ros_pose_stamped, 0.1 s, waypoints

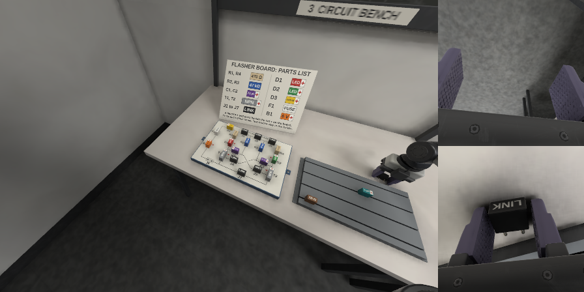R 189 -768 -4, 0 -1 -100, -92 -40 0, 42. L 526 452 263, 0 0 -100, 64 -77 0, 94. Base. Head -25 52. Camera 228 -32 553, 56 -26 -79, -42 -91 0
right_pose: {position: {x: 0.1890, y: -0.7681, z: -0.0044}, orientation: {x: 0.835, y: -0.550, z: 0.001, w: 0.003}}
right_gripper: {position: 0.0419}
left_pose: {position: {x: 0.5258, y: 0.4521, z: 0.2634}, orientation: {x: -0.940, y: -0.341, z: -0.002, w: 0.000}}
left_gripper: {position: 0.0940}
base: {forward: 0.0000, left: 0.0000, turn_left: 0.000}
head: {pan: -0.435, tilt: 0.906}

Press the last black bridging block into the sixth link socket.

right_pose: {position: {x: 0.1890, y: -0.7680, z: 0.0284}, orientation: {x: 0.835, y: -0.550, z: -0.001, w: 0.001}}
left_pose: {position: {x: 0.5264, y: 0.4515, z: 0.2644}, orientation: {x: -0.940, y: -0.341, z: -0.002, w: 0.000}}
head: {pan: -0.428, tilt: 0.909}
